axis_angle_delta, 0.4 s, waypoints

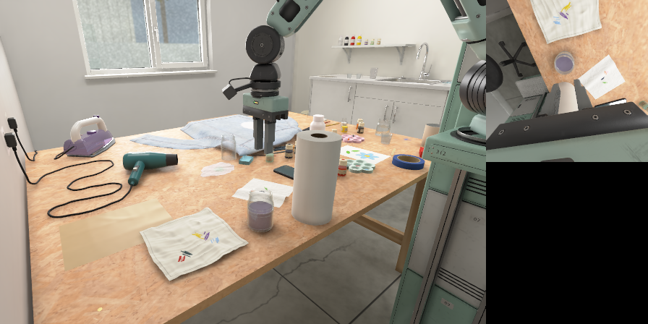R 547 -452 216, 0 0 -100, 1 -100 0, 28. Camera 935 47 422, -51 -78 -37, -83 55 0

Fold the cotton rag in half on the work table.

position: 12.3 3.6 -8.9; rotation: -0.11 -0.05 0.99 0.9
